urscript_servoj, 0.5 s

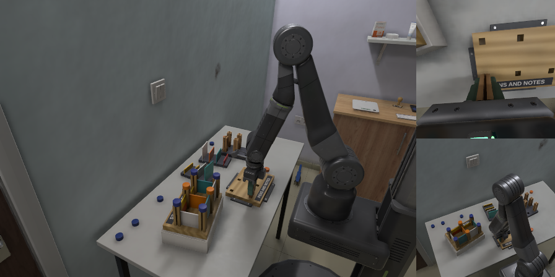R joints -16 36 126 -1 18 17, 346 12 59, 0 -1 -100, -1 -100 1, 23. Torso joints 463. Base. Camera 121 838 747, 41 -78 -47, -89 -46 1
servoj([-0.2757, 0.6296, 2.1984, -0.0223, 0.3147, 0.3027])
rq_move(203)
set_torso([0.463])
set_base([0.000, 0.000, 0.0000])

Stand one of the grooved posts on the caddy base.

servoj([-0.2774, 0.7056, 2.2032, -0.0284, 0.2335, 0.3113])
rq_move(254)
set_base([0.000, 0.000, 0.0001])
